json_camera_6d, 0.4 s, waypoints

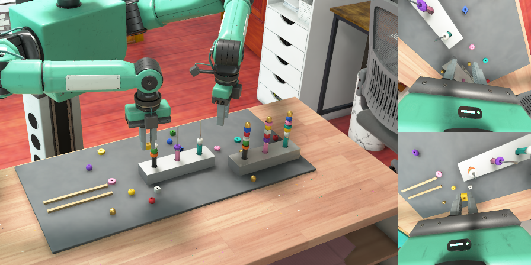R -137 31 1558, -4 84 55, 95 -14 29, 14. L 69 -44 1705, -5 84 54, 30 -50 81, 39. Camera 1035, 4 -84 -54
{"right": {"position": [-0.137, 0.031, 1.558], "rotation": [-0.321, -0.532, 0.784, 0.946, -0.141, 0.292], "gripper": 0.014}, "left": {"position": [0.069, -0.044, 1.705], "rotation": [-0.953, -0.204, 0.224, 0.299, -0.502, 0.812], "gripper": 0.039}}

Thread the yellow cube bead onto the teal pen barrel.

{"right": {"position": [-0.065, -0.026, 1.592], "rotation": [-0.412, -0.513, 0.753, 0.910, -0.195, 0.366], "gripper": 0.012}, "left": {"position": [0.107, -0.020, 1.786], "rotation": [-0.891, -0.284, 0.354, 0.451, -0.465, 0.762], "gripper": 0.039}}
